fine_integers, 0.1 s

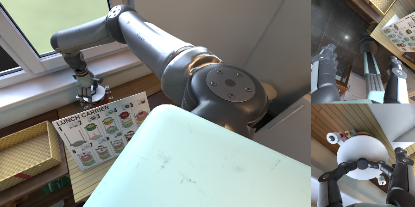R 646 -345 971, -1 0 -100, -33 94 0, 22, tips 0 -22 129, 23 82 144, 0 18 130, -23 82 144. L 453 177 1317, 0 0 -100, 0 -100 0, 126, tips 0 76 145, 23 -74 147, 0 -74 147, -23 -74 147. Base. Head -60 54. Camera 93 -64 1597, 29 -51 -81, -87 -50 0
64604,-34503,97091,5312,-30827,-8,2228,0,-2221,12907,2303,8151,14403,0,1777,13010,-2303,8248,14360,45276,17715,131651,-31406,-8,41,12610,0,7573,14487,2303,-7403,14656,0,-7403,14656,-2303,-7404,14656,0,0,0,-10458,9441

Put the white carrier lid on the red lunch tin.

64580,-34528,97142,5309,-30846,-10,736,0,-1523,12639,2303,8116,14421,0,678,12421,-2303,8223,14374,45231,17716,131665,-31411,-10,22,12610,0,7573,14487,2303,-7403,14656,0,-7403,14656,-2303,-7403,14656,-10,-12,-1,-10456,9440
